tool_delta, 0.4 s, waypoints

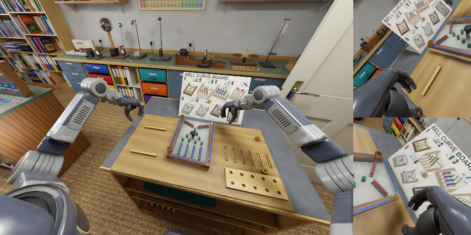R 276 440 504, -1 100 0, -36 0 93, 39, tips 15 20 124, 24 74 126, 6 74 126, -10 40 66, -22 39 60. L -216 413 491, 0 100 0, -61 0 -79, 39, tips 15 -20 125, 24 -74 125, 6 -73 125, -10 -41 66, -21 -40 59. Base. Camera 564, 0 65 76, 100 0 0

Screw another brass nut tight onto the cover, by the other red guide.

R376399539500499490501t500501500i500500500m500500500r500500500l500500500 L500500500500500500499t500500500i500500500m500500500r500500500l499500499 B500500500
